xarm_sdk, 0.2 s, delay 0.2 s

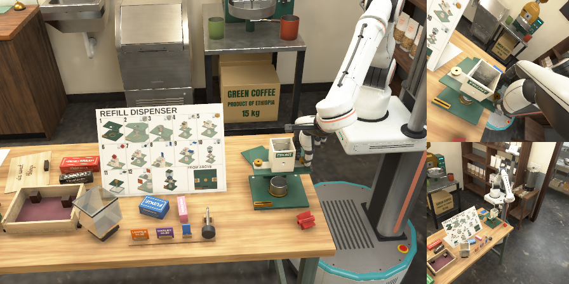R 402 346 151, 1 0 -100, 1 -100 0, 4, tips 11 47 177, 32 82 179, 9 63 99, -14 58 89, -31 57 80. Base. Camera 704 1273 940, -2 -80 -61, -100 5 -3
arm.set_servo_cartesian([401.6, 346.2, 151.4, -179.8, -0.7, 0.6])
arm.set_gripper_position(25)
arm.move_thumb(10.8, 47.0, 176.9)
arm.move_index(31.5, 82.1, 178.5)
arm.move_middle(9.0, 62.6, 99.0)
arm.move_ring(-13.7, 58.5, 88.8)
arm.move_little(-30.5, 57.3, 80.3)
base.move(0.0, 0.0, 0.0)

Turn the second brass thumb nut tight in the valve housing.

arm.set_servo_cartesian([398.6, 345.2, 151.6, -179.8, -0.5, 0.3])
arm.set_gripper_position(0)
arm.move_thumb(22.8, 54.0, 174.9)
arm.move_index(22.7, 77.9, 176.7)
arm.move_middle(9.0, 62.4, 98.1)
arm.move_ring(-13.7, 58.4, 88.9)
arm.move_little(-30.0, 57.4, 79.9)
base.move(0.1, 0.0, 0.0)
